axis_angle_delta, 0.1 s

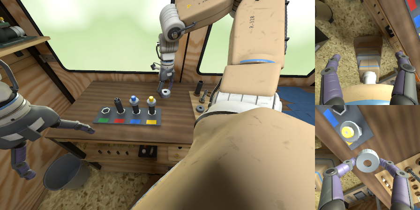R 316 -442 188, -1 -1 -100, 0 -100 1, 48, tips 0 -33 146, 0 32 146. L 347 -2 253, 0 0 -100, 0 -100 0, 126, tips 0 75 146, 0 -74 147. Base. Head -52 45. Camera 78 -67 540, 43 -56 -71, -79 -62 0

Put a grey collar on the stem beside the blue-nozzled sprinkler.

right position: 4.2 3.5 0.5; rotation: 0.04 -0.04 1.00 8.5; gripper: 3.3; thumb: 0.0 1.7 -0.4; index: 0.0 -2.6 -0.7
left position: 0.0 0.0 0.0; rotation: -0.57 0.82 0.03 0.2
base: 0.0 0.0 0.0
